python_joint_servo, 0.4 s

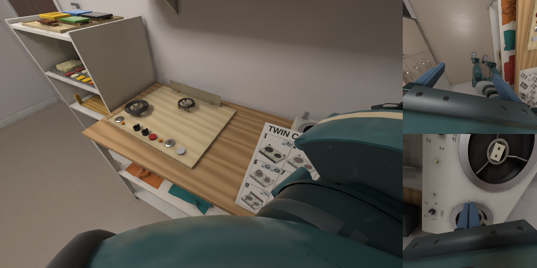R joints 84 122 -101 67 -81 77 -113, 51 -755 146, 1 0 -100, 84 -55 0, 1. L joints -4 133 35 104 139 -101 34, 328 296 493, 0 0 -100, 0 -100 0, 110. Torso joints 495. Base. Head -34 46. Camera 96 -46 564, 58 -39 -72, -56 -83 0
right.servo_j([1.472, 2.128, -1.764, 1.176, -1.406, 1.336, -1.971])
right.gripper.move(0.001)
left.servo_j([-0.065, 2.315, 0.613, 1.810, 2.433, -1.770, 0.600])
left.gripper.move(0.110)
torso.move(0.495)
base.move(0.000, 0.000, 0.000)
head.move(-0.599, 0.797)

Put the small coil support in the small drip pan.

right.servo_j([1.555, 2.058, -1.907, 0.912, -1.344, 1.298, -2.172])
right.gripper.move(0.000)
left.servo_j([-0.065, 2.314, 0.612, 1.810, 2.432, -1.770, 0.599])
